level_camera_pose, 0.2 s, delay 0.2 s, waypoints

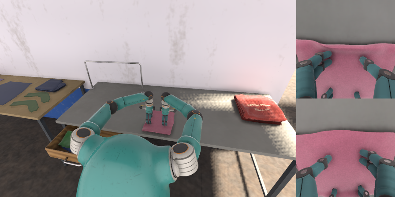R 93 858 950, 0 100 0, -23 0 -97, 69, tips 0 -44 145, 12 42 146, -12 42 146. L -32 859 981, 0 100 0, 23 0 97, 69, tips 0 44 145, 12 -42 146, -12 -42 146. Base. Camera 1683, -3 55 83, 100 6 0
R523714488500600500477500403069t500500500i500500500m500500500 L492715495500600500523500597069t500500500i500500500m500500500 B500500500

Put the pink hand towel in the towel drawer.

R523716488500600501476501403068 L492716495500600500524500597070m500499500 B500499500
